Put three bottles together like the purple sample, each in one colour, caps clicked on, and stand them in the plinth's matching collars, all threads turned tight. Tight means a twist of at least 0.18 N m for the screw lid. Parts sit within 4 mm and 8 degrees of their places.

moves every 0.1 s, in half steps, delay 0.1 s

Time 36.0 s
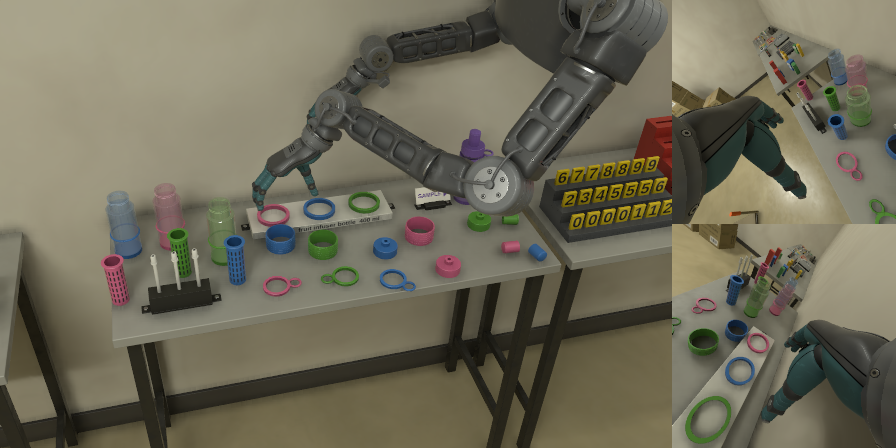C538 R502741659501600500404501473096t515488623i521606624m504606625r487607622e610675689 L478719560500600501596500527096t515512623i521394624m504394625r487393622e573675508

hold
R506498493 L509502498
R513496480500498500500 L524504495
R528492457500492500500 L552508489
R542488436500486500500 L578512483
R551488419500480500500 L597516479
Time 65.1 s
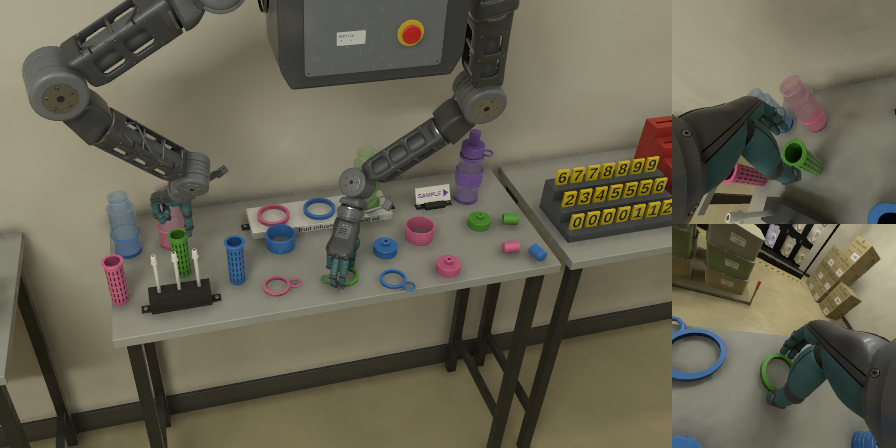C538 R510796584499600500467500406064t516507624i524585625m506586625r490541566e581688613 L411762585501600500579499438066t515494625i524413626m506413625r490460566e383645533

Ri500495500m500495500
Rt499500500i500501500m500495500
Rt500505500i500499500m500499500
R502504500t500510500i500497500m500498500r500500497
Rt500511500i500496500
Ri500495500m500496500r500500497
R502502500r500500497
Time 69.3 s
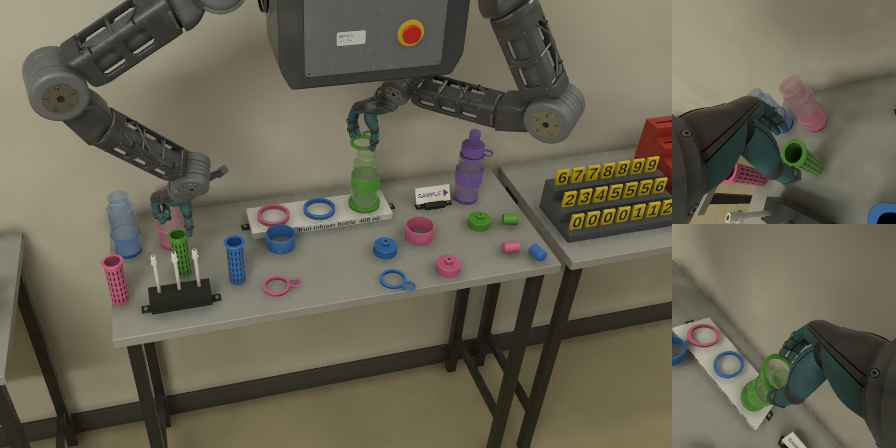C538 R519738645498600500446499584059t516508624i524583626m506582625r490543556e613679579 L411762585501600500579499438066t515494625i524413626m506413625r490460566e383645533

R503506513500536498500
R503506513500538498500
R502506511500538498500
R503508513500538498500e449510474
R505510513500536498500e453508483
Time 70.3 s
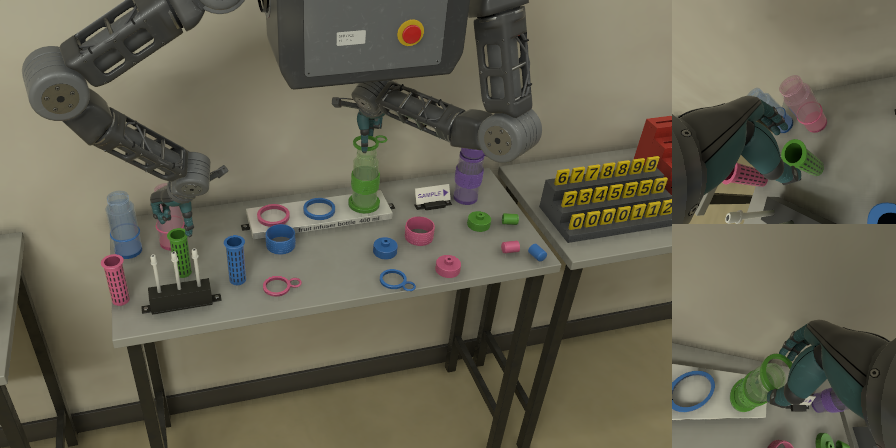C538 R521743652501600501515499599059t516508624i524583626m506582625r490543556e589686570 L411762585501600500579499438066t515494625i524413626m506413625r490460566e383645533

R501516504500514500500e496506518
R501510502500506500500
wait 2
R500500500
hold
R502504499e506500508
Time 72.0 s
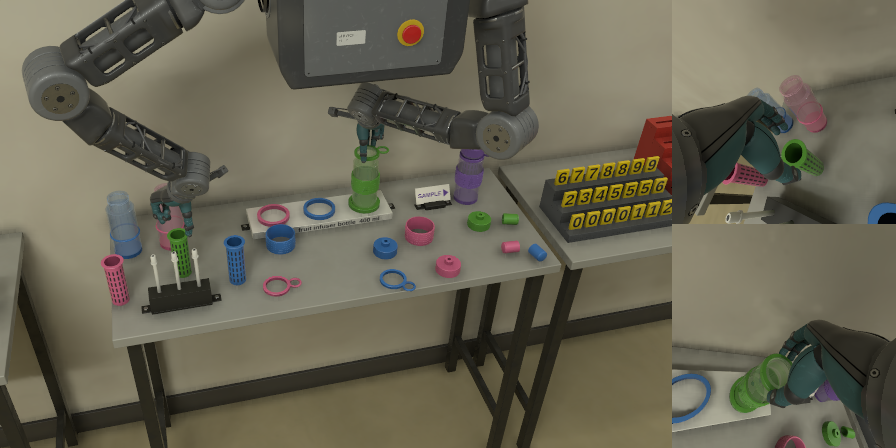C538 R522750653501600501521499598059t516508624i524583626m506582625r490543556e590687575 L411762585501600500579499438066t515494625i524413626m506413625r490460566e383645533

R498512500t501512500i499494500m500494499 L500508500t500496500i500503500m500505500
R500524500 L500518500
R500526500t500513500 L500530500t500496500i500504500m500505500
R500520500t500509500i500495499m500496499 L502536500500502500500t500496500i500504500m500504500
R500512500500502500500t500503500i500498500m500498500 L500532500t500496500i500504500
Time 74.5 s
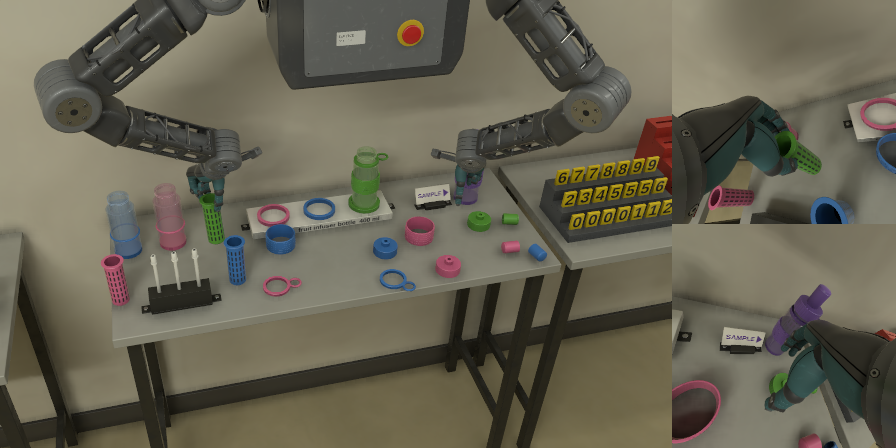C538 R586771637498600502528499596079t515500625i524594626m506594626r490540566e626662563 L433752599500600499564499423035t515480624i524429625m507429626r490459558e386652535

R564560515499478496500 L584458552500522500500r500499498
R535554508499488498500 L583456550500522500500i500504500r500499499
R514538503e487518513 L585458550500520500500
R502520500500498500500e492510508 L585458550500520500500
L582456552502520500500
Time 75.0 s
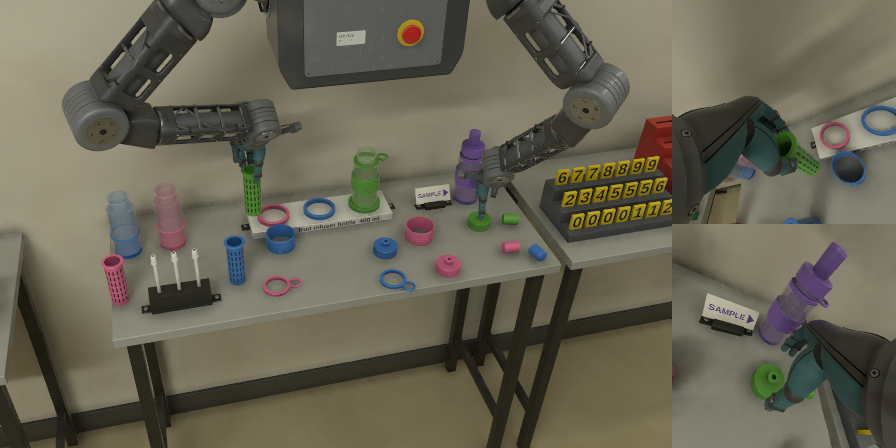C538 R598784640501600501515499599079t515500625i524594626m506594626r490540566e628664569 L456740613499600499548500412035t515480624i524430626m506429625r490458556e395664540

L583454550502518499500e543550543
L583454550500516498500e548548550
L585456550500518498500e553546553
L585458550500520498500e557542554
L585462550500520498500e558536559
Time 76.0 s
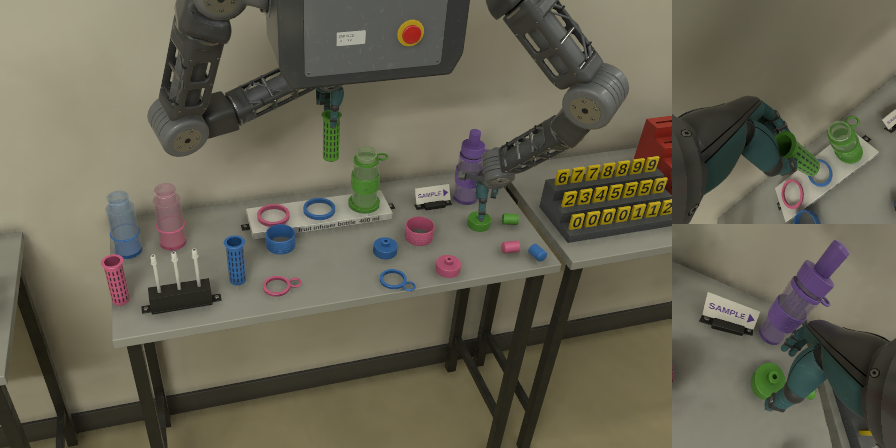C538 R598784640501600501514499599079t515500625i524594626m506594626r490540566e627664570 L503718641500600501509500400035t515480624i524430626m506429625r490458556e424686570

L589484551500530500500e557500566
L581498547500528500500t501490498i499504499m501505499e552494557
L556514531500520498500t501489498i499505499r500499499e533496534
L527526516500510498500e512498511
L507520504m500506498
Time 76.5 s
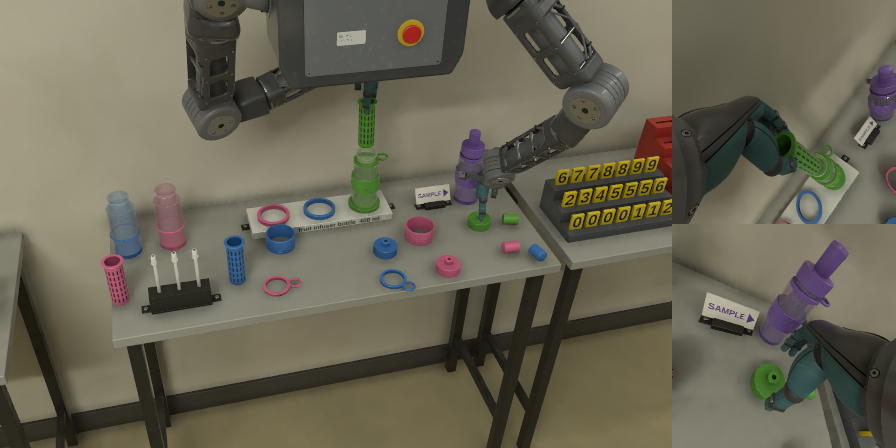C538 R598784640501600501514499599079t515500625i524594626m506594626r490540566e627664570 L522717653501600500486501401035t515479624i524429626m507429626r490457556e438686586

L502506500t501493499i499504499m499505499
hold
hold
L500504500506500501500i500504499r500500501
L500508500510500502500
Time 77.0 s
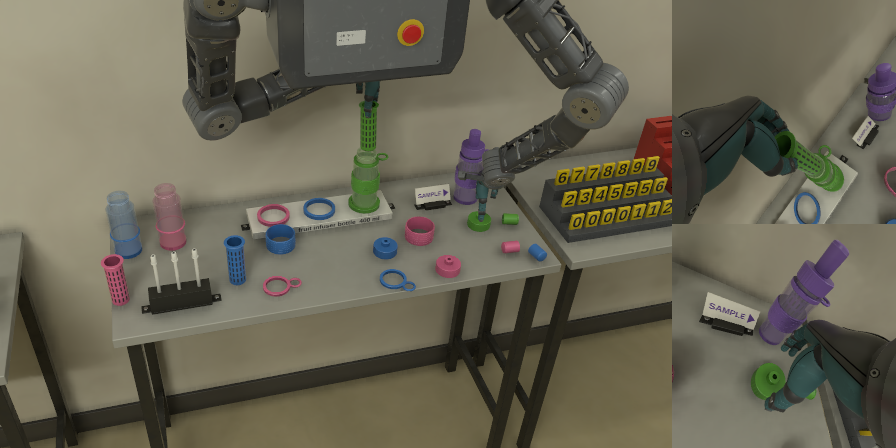C538 R598784640501600501514499599079t515500625i524594626m506594626r490540566e627664570 L523719653501600501486501401035t516479624i523429625m506429626r490457556e438686586

R500500500 L500510498508500502500
L500510500
L500510502
L500512500
L500512500
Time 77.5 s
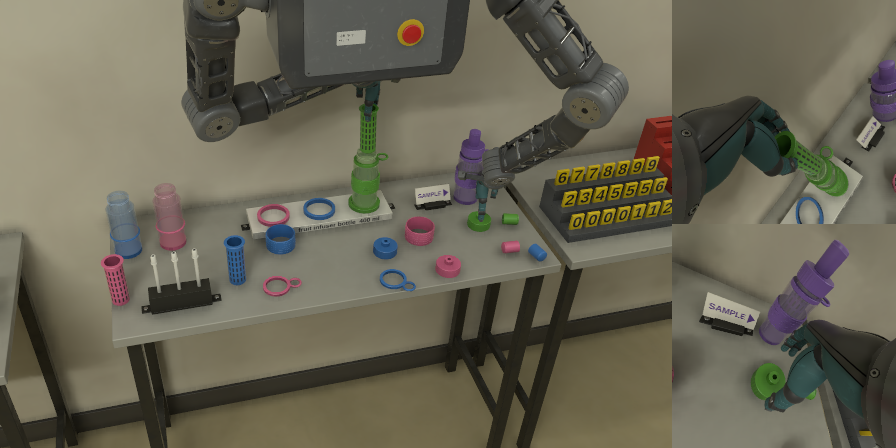C538 R598784640501600501514499599079t515500625i524594626m506594626r490540566e627664570 L523722653500600506485505401035t516479624i524429625m506429626r490457556e438686585

L500512500
L500510500
L500508500
L500506500
hold
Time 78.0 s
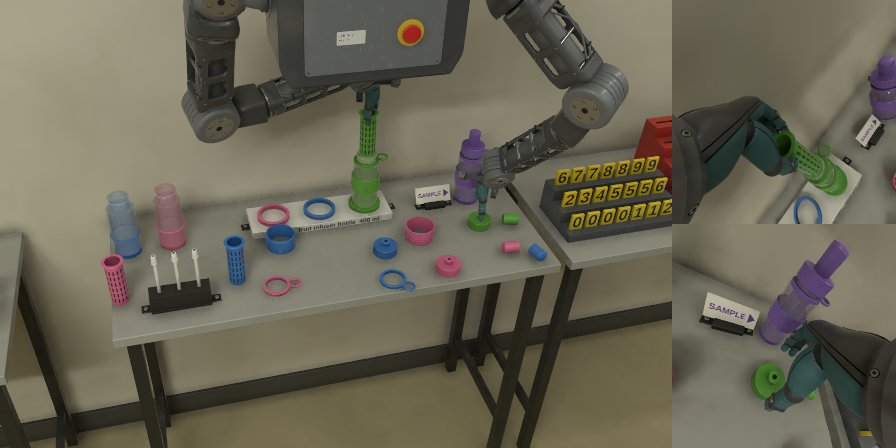C538 R598784640501600501514499599079t515500625i524594626m506594626r490540566e627664570 L523725653500600506485505401035t516479624i524429625m506429626r490457556e438686584

L500500500
hold
R500502500t500503500i500497500m500497500 L500500500t500490498i499505499m500506498r500501500
R500510500t500509501m500495500r500500499 L500510500t501481496i499509498m500510497r500501501
R500522500t500503500m500496500r500500501 L500526500t502473493i498513497m500514495
R500538500500502500500i500501500m500499500 L498544500i498514497r500500499
R500546502t500511499i499494500m500494499r500500499 L500556500t502473492i498514497m500515495
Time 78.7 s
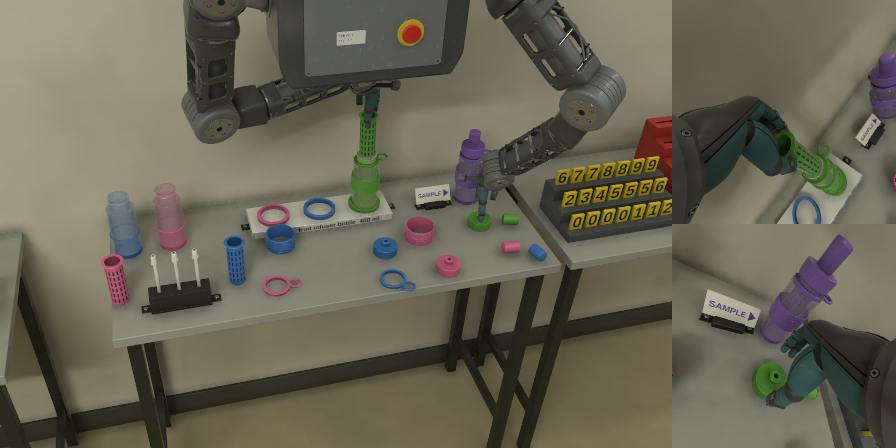C538 R598786640501600501514499599070t515505625i524591626m506590626r490540565e626666570 L523728653500600506485505401033t515478624i524430625m506429626r490458557e438686583

R500540500t500500499i500498500m500499500r500501500 L500562500t502473492e502502499
R500528500t500507500i500496500m500495500r500500499 L500560500500500500500i499514496
R500514500t500503500m500495500r500500501 L500550500
Rt500504500i500498500 L500540498
Rt500498500i500497500m501500500 L502528500
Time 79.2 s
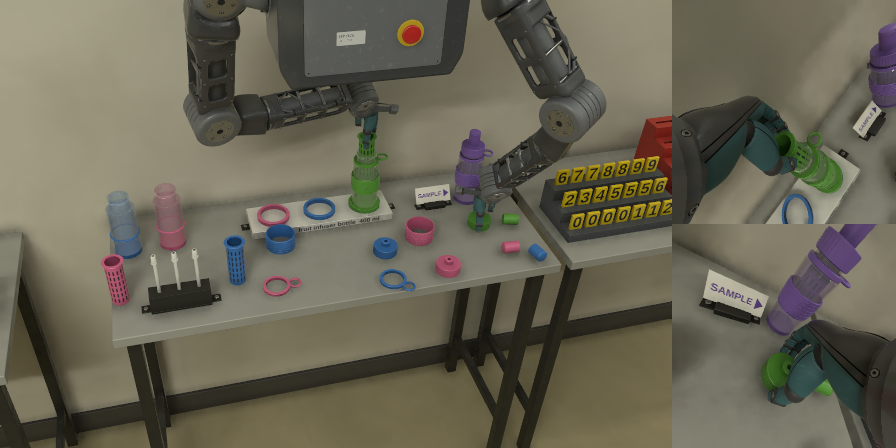C538 R598795640501600501515499599060t515511625i524587626m506584625r490540566e618672570 L523743653499600505485505401033t515478624i524431625m507430626r490457556e439687582

L500518500t502479495i498510498m499512496
Ri500497500 L500512500t500493499i499503499m500504499
Ri500497500m499500500 L500510500t500501500i500499500m500499500
Ri500496500m499500500 L500508500t500503500i500497500m500497500
Ri500496500 L500508500t500504500i500495500m500495500
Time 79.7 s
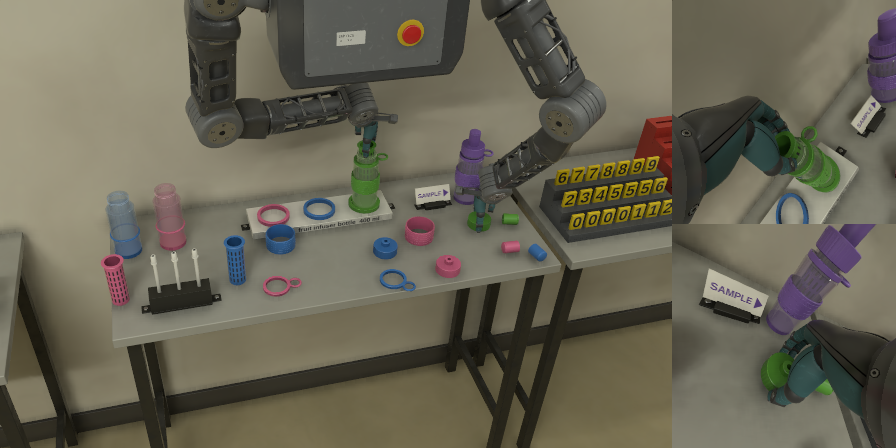C538 R598795640501600501515499599059t515510625i524583626m507584625r490540566e618672570 L523748653500600505485505401035t515480624i524430625m506429626r490457556e440687581

Ri500496500 Lt500514500i500485500m500484500r500502504
R500498500t500507499i500497499m500496499r500500499 Lt501516500i500487500m500482500r500501505
R500486500t501524497i499490498m500489498r500500497 Lt501514500i500492500m500490500r500501505
R498468500498498500500t503538492i498483497m500483496 L500498500t500502500m500499500r500501506
R484444496499486498500t503539490i498480496m500483496r500500497e551458503 L500484498t500497500r500501505
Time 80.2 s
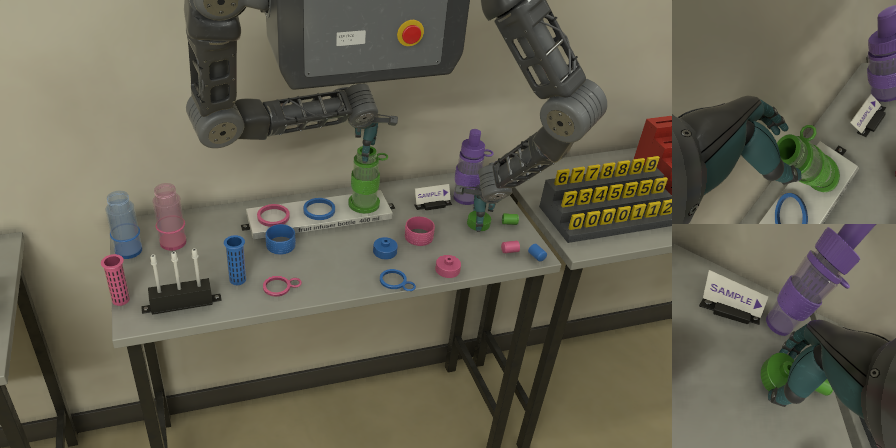C538 R598794640501600501515499599054t515512624i524580625m506582625r490540565e619672570 L523749653500600505485505401067t515495624i524415626m506412625r490459561e440687581

R465428492500476498500t504540489i498476496m500480495r500500497e560448508 L500468498t500504500i500492500m500494500
R454426485500468498500i498476495r500500497 L494456499498498489500t500511500i500486500m500487500
R450428484500464498500r500500497 L486454499497494479500r500500501
R448432486500464498500t504540488r500501497 L480468499495492470500e455494483
R448436486500464498500 L480482499494492466500
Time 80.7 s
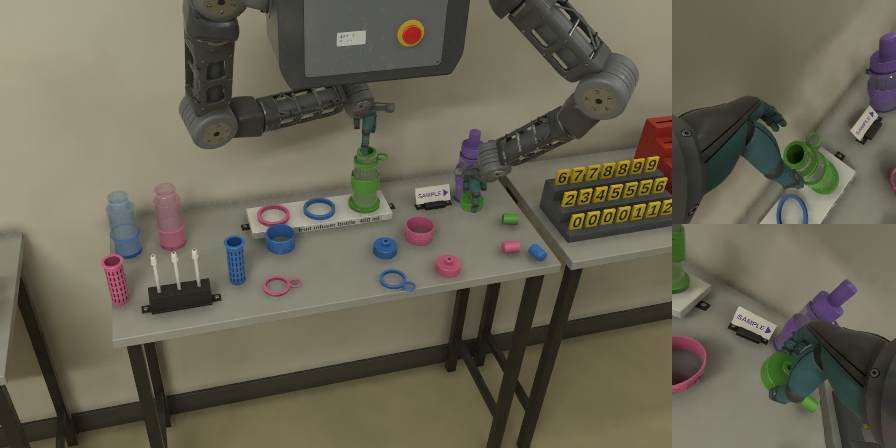C538 R589776637503600501492499600052t515513625i524580625m506580625r490540560e633659572 L522741653507600504488505401087t515504625i524402626m506402626r490460566e436687580

R447438488500464498500r500501498 L477488501496492464500
R447438490500462500500 L478494497496494462500
R448438492500462500500r500501498 L474498496496494462500
R446440496500464498500 L470502497496492462500
R443440499500464498500 L466508496496492462500
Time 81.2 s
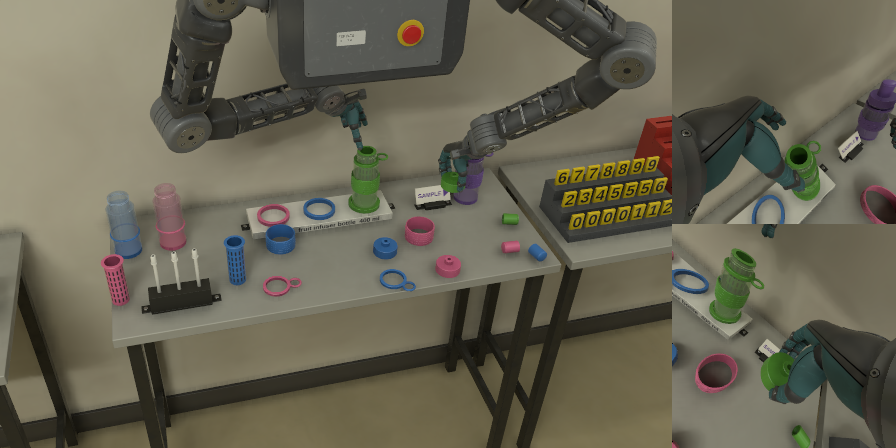C538 R575758634504600503458499591052t515513624i524580625m506580625r490542557e643647582 L517737652540592502496504400090t515506624i524401626m506401626r490460566e423685572

R442440503500464500500 L464516496498494463500
R440442509500464500500 L464524498498496463500
R438442510500464500500 L464532496498494463500
R437444516500464500500 L470538497501494461500
R438448519500464502500 L478542497501494461500
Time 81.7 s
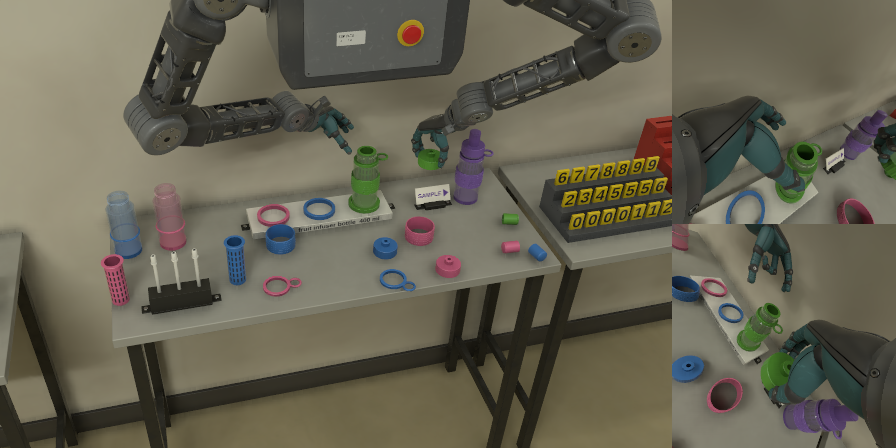C538 R559742635504600505430499572052t515513624i524580625m506580625r490542556e646641597 L509741651569572503503502400090t515506624i524401626m506401626r490460566e414682564

R442458521500464502500 L482544500500492463500
R446468520498464500500 L486546499500492463500
R453478518498464500500 L495548497503492462500
R457484519500462502500 L506548501502492464500
R463490518498462501500t505540488r500501500 L534544504502494474500
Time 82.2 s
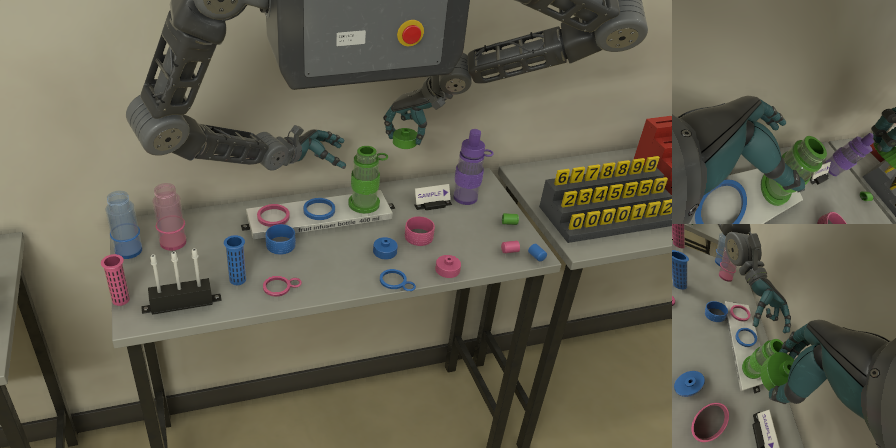C538 R544732640502600505410500544052t515513624i524580625m506580625r490542556e644642610 L505753651590543510510501401090t515506624i524401626m506401626r490460566e416683566

R465496519498464501500 L558538507502496484500
R467502517498464501500 L562528508
R468506515498464500500 L554522506t500495500i500504500m500504500
R469510518498464500500 L542516506
R474514516498464501500 L530510503t500496500i500504500m500504500
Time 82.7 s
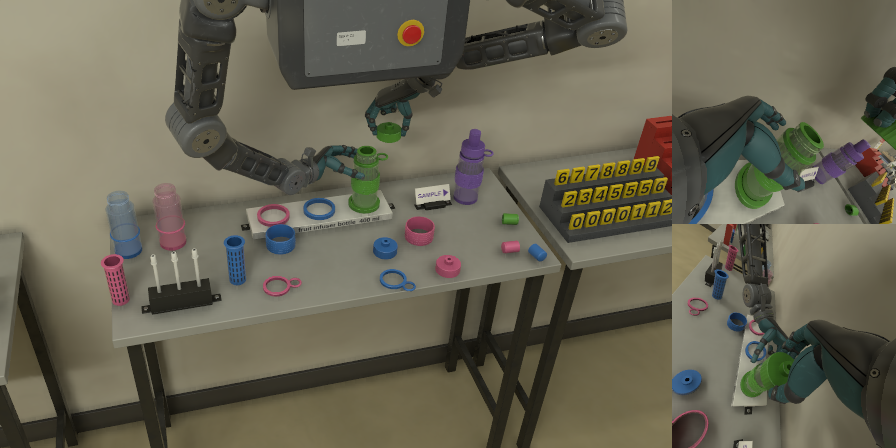C538 R534731645500600504401500511052t516513624i524580625m506580625r490543556e638646622 L518762653595530513514500401087t515504625i524402626m506401626r490460566e433688573

R476516515498464501500 L516504504t500496500i500504500m500504500
R474518515498464500500 Lt500496500i500504500m500505500
R474520516498464500500 Lt500496500i500504500
R474524515498464500500 Lt500496500i500504500m500505500
R478528515498464500500 Lt500496500i500504500m500505500
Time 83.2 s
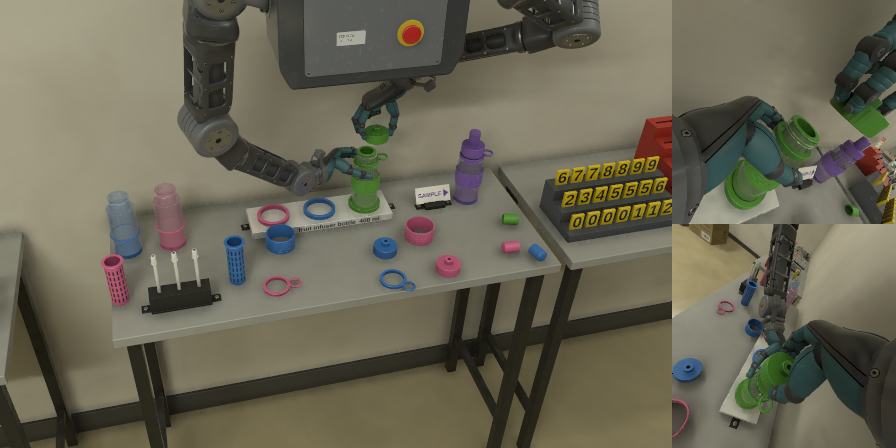C538 R526737650499600501404500473052t516513624i524580625m506580625r490543556e626654633 L522763653594530513514500401072t515497625i524410626m506409626r490460566e438689574

R478530513500468500500 Lt500496500i500504500m500505500
R484528509500478500500e466516521 Lt500496500i500504500m500505500
R491524504500488500500 Lt500501500i500504500m500505500
R499514504 Lt499500500i500499500m500501500
R500504500 Lt500484500i499505500m500506499r500500499
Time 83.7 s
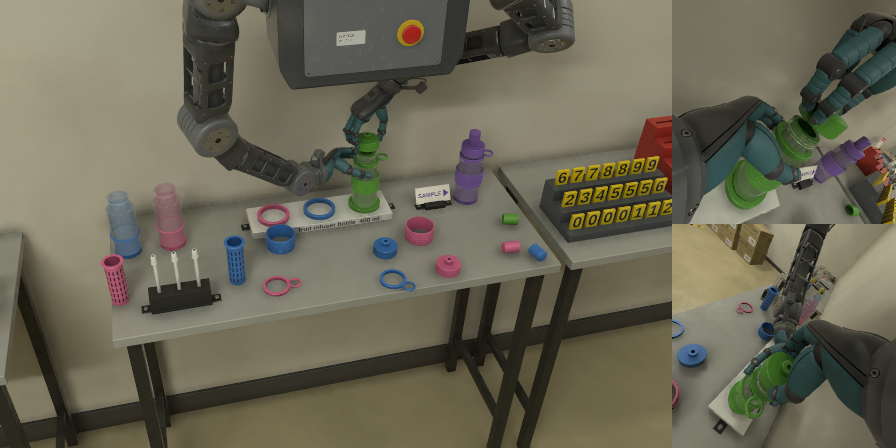C538 R522744652499600500411499454052t516513624i524580625m506580625r490543556e618658638 L522763653594530513514500401064t515494624i524415626m506415626r490460566e438689574

R500500498500500500500 Lt502467496i499513499m500513497r500500497
R500500500 Lt503458491i499520498m500520495
Lr500500497
Lt503459490i498522497m499522495r500500497
R501506502502500500500 L500500500t503460490
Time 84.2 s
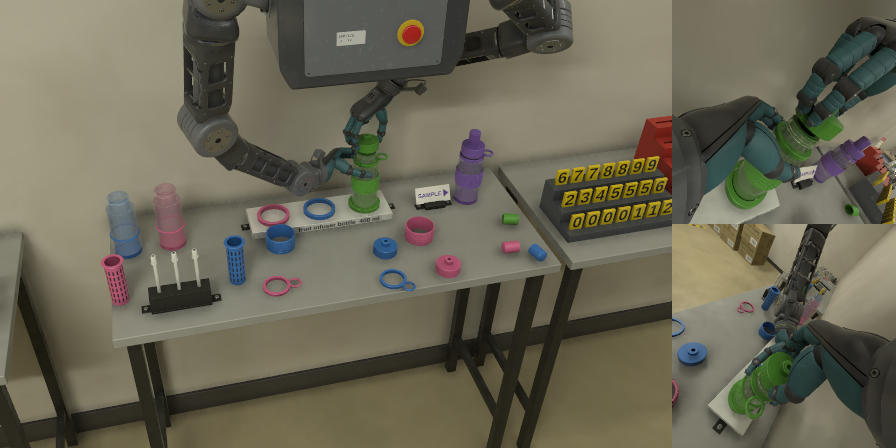C538 R522744652499600500412499453052t516513624i524580625m506580625r490543556e618658637 L522763653594530513514500401060t515491625i524415626m507415625r490460563e438689574

R503512503504500501500 Lr500500497
R502514500504500501500
R500514500 Lr500499497
R500512500
R500512500
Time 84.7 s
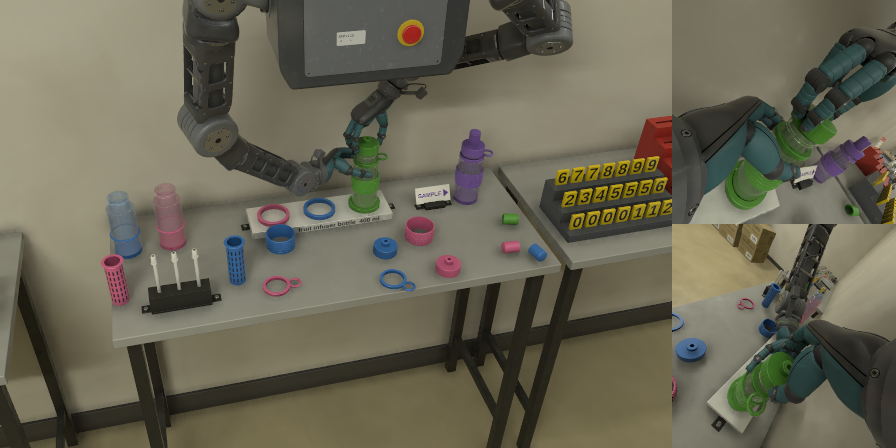C538 R522747653499600503412500453052t516513624i524580625m506580625r490543556e618659637 L522763653594530513514500401060t515491625i523415626m506415625r490459559e438689574

R500514500 Lr500499498
R500514500
hold
hold
hold
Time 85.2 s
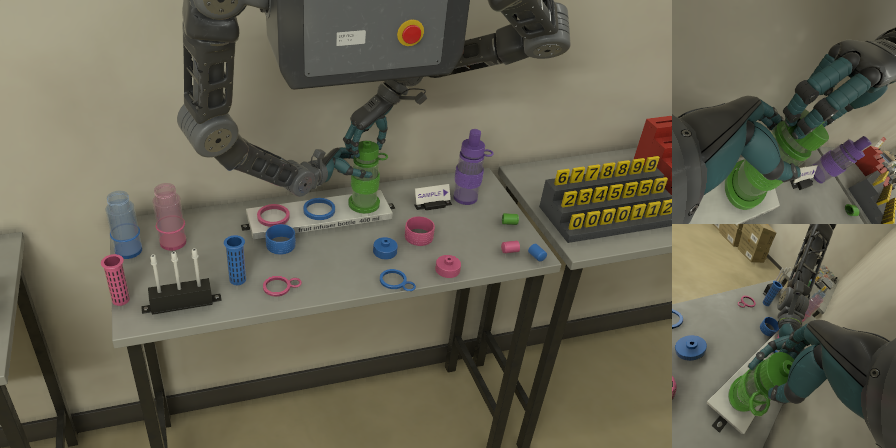C538 R522750653498600502412500453052t516513624i524580625m506580625r490543556e617660637 L522763653594530513514500401060t515491625i523415625m506415625r490458556e438689574

hold
R500502500500510500500t503537490i497479496m500482495
R498502500500522500500t503531493i498482497m500485497
R500502500500542500500t502527495i498485498m500487498
R498502500500560500500t502525496i498486498m500489498
R500502498500570500500t502522496i498487498m500490498e527522438
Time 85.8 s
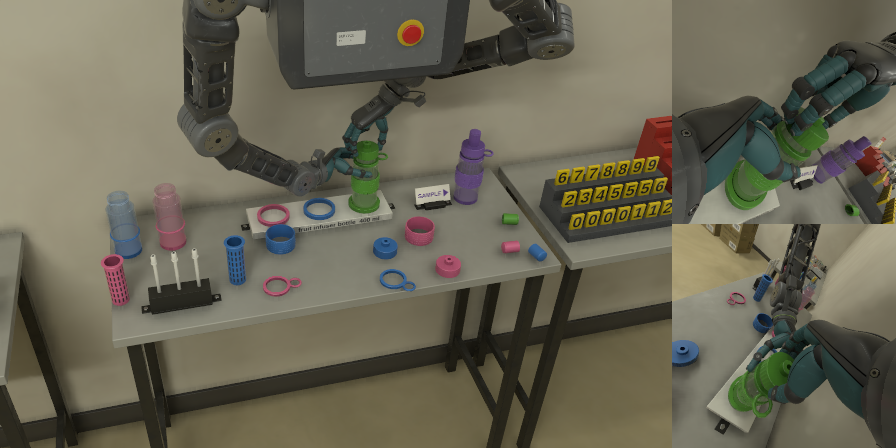C538 R522750653499600503405500469053t516513624i524580625m506580625r490543556e619660634 L522763653594530513513500401060t515491625i523415625m506415625r490458556e438689574

R499502498500574500500t502521497m500491498
R499502498500578500500t502520497i498488498e506546401
R498502500502580500500t502519498i499489499m500492499
R499502498502582499500
R500500500500582498500t502519498i499490499m500493499
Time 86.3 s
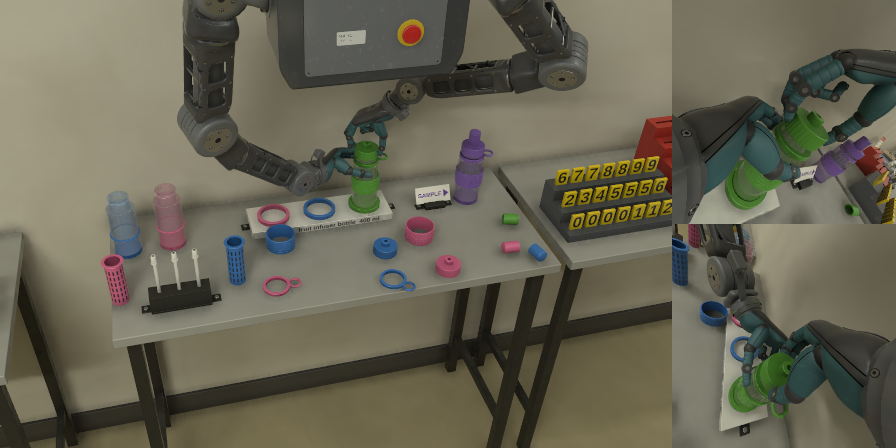C538 R521750652501600503410499544053t515511624i524579625m506580625r490543556e621673605 L522763653594530513513500401060t515491625i523415625m506415625r490458556e438688574

R500502500500584500500
R502502500502584499500
R500502498502582499500
R500502500500582498500e391528403
R500502498499584498500e399522438
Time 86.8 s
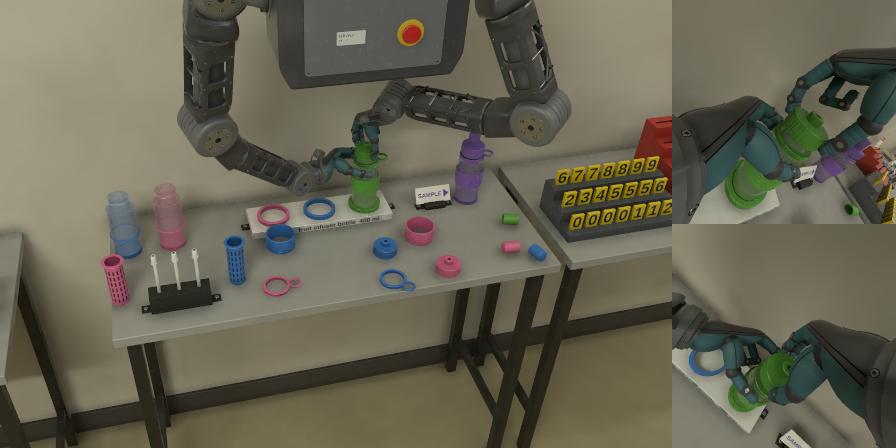C538 R521750653503600502459499591053t515511624i524579625m506580625r490543556e604683578 L522763653594530513513500401060t515491625i523416625m506415625r490458556e438688574

R500502498500584498500e425518485
R498502500500582498500e447520525
R498502500500582500500e454520547
R498502500500582500500t502518498e454518557
R500502500498580500500e439514543
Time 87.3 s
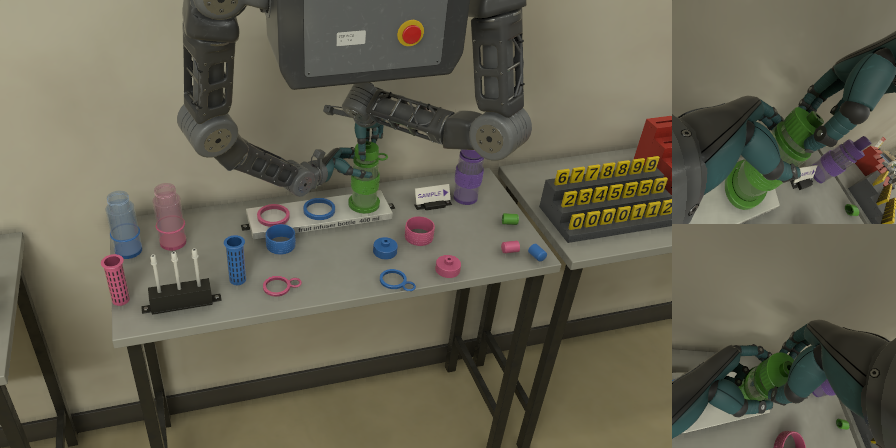C538 R521749653503600500541499591053t515512624i524580625m506580625r490543556e583689579 L522763653594530513513500401060t515491625i523416625m506416626r490458556e438689574

R498500501498578500500
R498502500498572500500e415504505
R498502500498554500500e445502514
R500500500500534500500e476502523
R498500500500516500500
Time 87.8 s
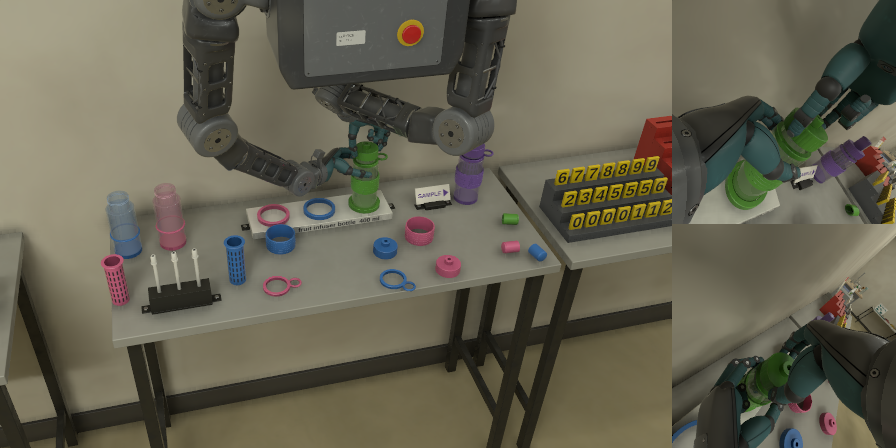C538 R521749653503600498585499553053t515512624i524580625m506580625r490543556e568690582 L522763653594530513513500401060t515491625i523416625m506416626r490458556e438689574

hold
hold
hold
R500502500500502500500t501511499i499494499m500495499
Rt500502500i500499500m500499500
Rt500498500i500502500m500502500
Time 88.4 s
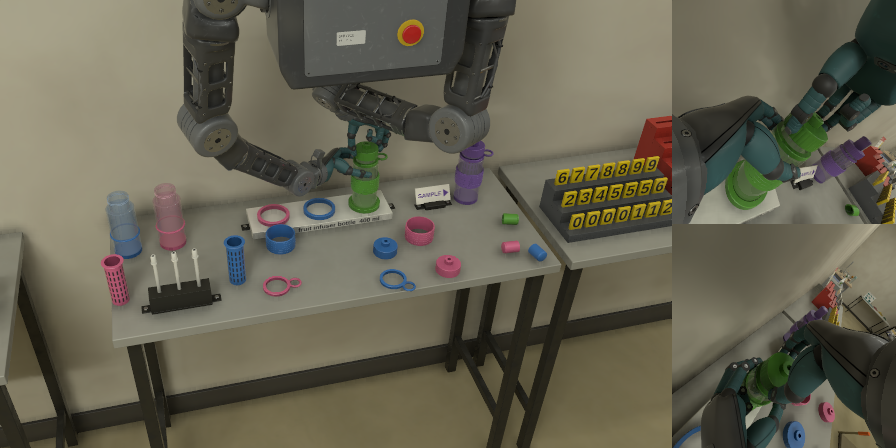C538 R521749653503600498589498546054t515512624i524580625m506581625r490543556e567690584 L522763653594530513513500401060t515491625i523416625m506415626r490458556e437689574

Rt500496500i500504500m500504500
Rt501493500i500508500m500508500r500499501
R500500500498496500500t500493500i500508500m500509500r500498505
R500500500500488500500t500496500m500505500r500497507
R500500500500476500500i500502500m500501500r500498506
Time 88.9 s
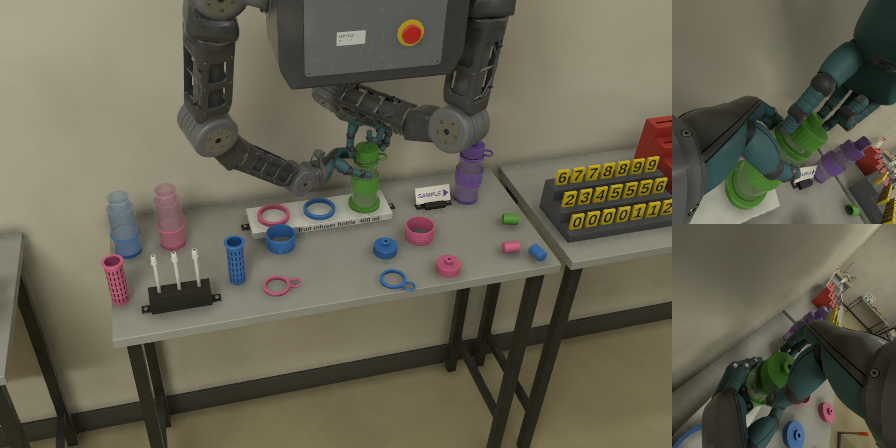C538 R521749653503600497588498548071t515504625i524589625m506590625r490542559e567690584 L522763653594530513513500401060t515491625i523416625m506415626r490458556e438689574

R500500500500450500500r500499505e562500506
R500498502500426500500
R502500500500410500500
R499500498500402502500e619480527
R500500498500398502500
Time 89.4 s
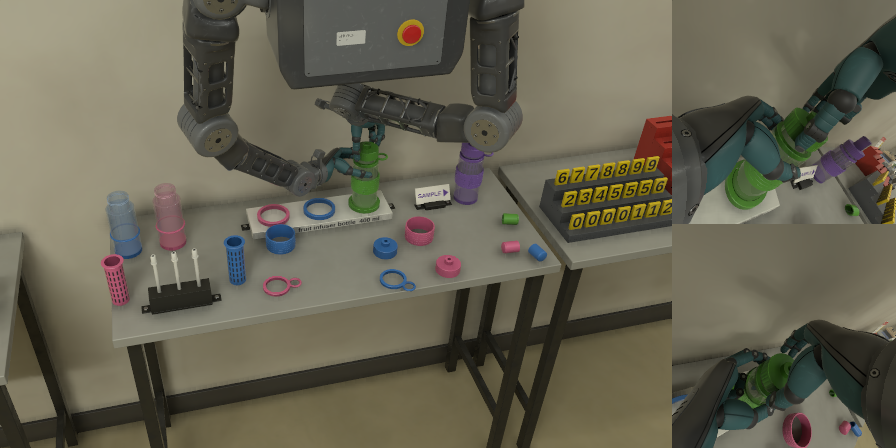C538 R521750653505600500544498590072t515503624i524590625m506590625r490540565e585690586 L522763653594530513513500401060t515491625i523416625m506415626r490458556e438689574

R500500500500398502500
R500500500500398502500e606450567
R500500500500398502500
R502498500500400502500
R500498500500400502500e561432598
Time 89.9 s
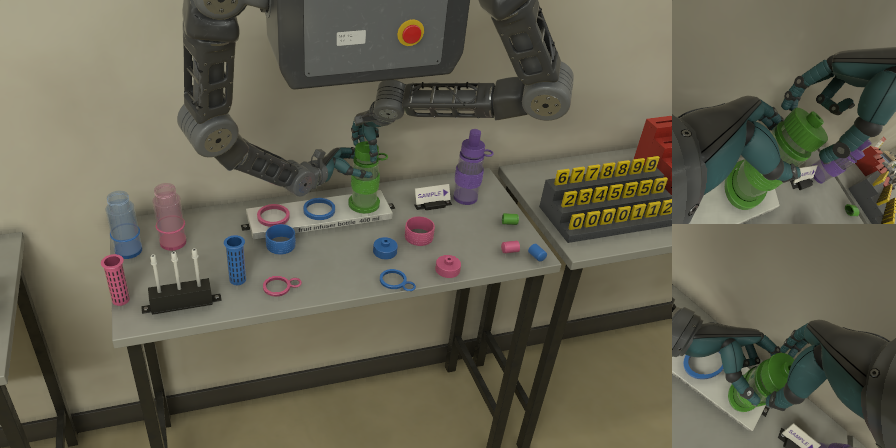C538 R521750653504600503451499587072t515503624i524590625m506590625r490540565e614678602 L522763653594530513514500401060t515491625i523416625m506416625r490458556e438689574

R500500500500406502500
R501500502498412501500
R501500502498422501500
R501498506500432502500
R500500502498438500500 Lt502459490i499521497r500499500
